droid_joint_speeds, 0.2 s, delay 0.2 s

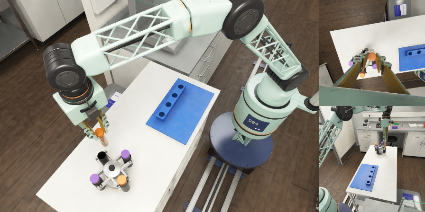R joints 36 42 57 -1 82 71, 783 -554 262, -2 0 -100, -95 30 2, 32. Torso joints 6. Base. Camera 992 -169 982, -48 -28 -83, -51 86 0

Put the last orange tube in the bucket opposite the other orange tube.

[-0.04, 0.07, -0.14, 0.00, 0.07, 0.04, 0.86, 0.000, 0.000, 0.000, 0.00]
